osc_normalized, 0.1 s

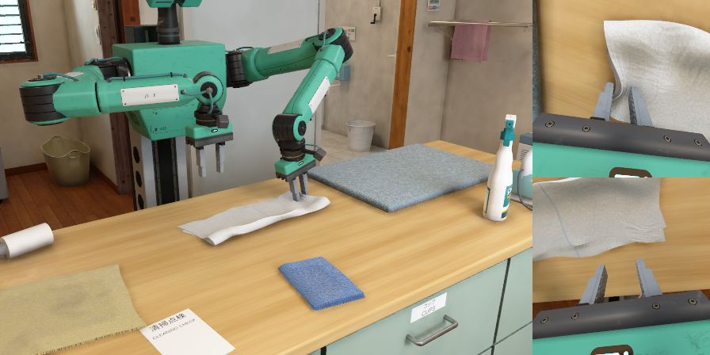R 567 -128 135, 1 0 -100, 8 -100 0, 42. L 598 137 19, -2 22 -98, 10 -97 -22, 23. Camera 1638 -673 543, -78 52 -34, 56 83 0

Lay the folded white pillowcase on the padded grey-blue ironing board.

[0.000, 0.000, 0.000, 0.000, 0.000, 0.000, 0.24, 0.002, -0.010, 0.001, 0.071, 0.003, -0.001, 0.67]
